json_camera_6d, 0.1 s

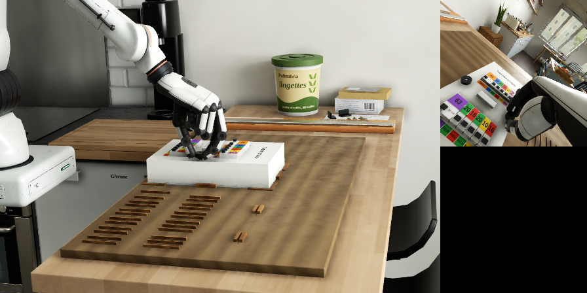R -47 8 1730, 4 97 26, 99 1 -16, 17, tips 20 46 177, 33 85 178, 9 82 177, -15 61 79, -31 59 72. Base. Camera 544, -4 -97 -25
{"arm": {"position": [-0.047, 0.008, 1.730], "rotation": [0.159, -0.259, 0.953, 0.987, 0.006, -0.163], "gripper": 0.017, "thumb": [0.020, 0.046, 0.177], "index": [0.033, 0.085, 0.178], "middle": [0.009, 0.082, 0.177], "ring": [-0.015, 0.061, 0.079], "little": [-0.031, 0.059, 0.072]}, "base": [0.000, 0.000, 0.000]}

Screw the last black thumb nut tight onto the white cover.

{"arm": {"position": [-0.047, 0.008, 1.730], "rotation": [0.253, -0.257, 0.933, 0.967, 0.031, -0.253], "gripper": 0.002, "thumb": [0.022, 0.061, 0.173], "index": [0.031, 0.075, 0.175], "middle": [0.008, 0.077, 0.176], "ring": [-0.015, 0.061, 0.079], "little": [-0.031, 0.059, 0.072]}, "base": [0.000, 0.000, 0.000]}
